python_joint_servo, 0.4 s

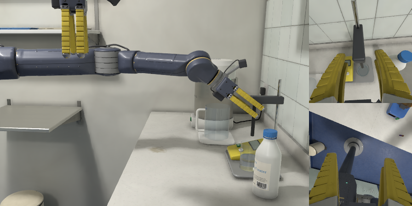R joints 123 33 -86 113 -98 123 -142, 429 -124 421, 0 0 -100, 5 -100 0, 110. L joints 90 9 -92 44 -132 49 -154, 973 78 231, 80 -13 -59, -17 -99 0, 74. Camera 540 -857 468, 10 97 -22, 100 -10 0
right.servo_j([2.151, 0.584, -1.501, 1.972, -1.706, 2.139, -2.481])
right.gripper.move(0.110)
left.servo_j([1.579, 0.161, -1.610, 0.763, -2.299, 0.849, -2.683])
left.gripper.move(0.074)

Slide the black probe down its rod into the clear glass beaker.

left.servo_j([1.606, 0.105, -1.572, 0.622, -2.178, 0.847, -2.851])
left.gripper.move(0.052)
